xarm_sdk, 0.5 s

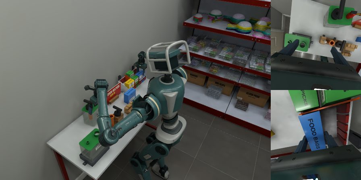R 507 -457 96, 0 0 -100, 100 1 0, 56. L 324 361 323, 26 0 -97, 1 -100 0, 110. Base. Camera -382 1009 1170, 43 -67 -60, -83 -56 3
right.set_servo_cartesian([507.1, -457.0, 95.9, -180.0, -0.2, 90.3])
right.set_gripper_position(433)
left.set_servo_cartesian([323.8, 361.2, 322.6, -180.0, -14.8, 0.8])
left.set_gripper_position(850)
base.move(0.0, 0.0, 0.0)

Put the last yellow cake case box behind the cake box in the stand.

right.set_servo_cartesian([480.0, -454.7, 152.3, -179.7, 0.1, 100.4])
right.set_gripper_position(595)
base.move(0.0, 0.1, 0.0)
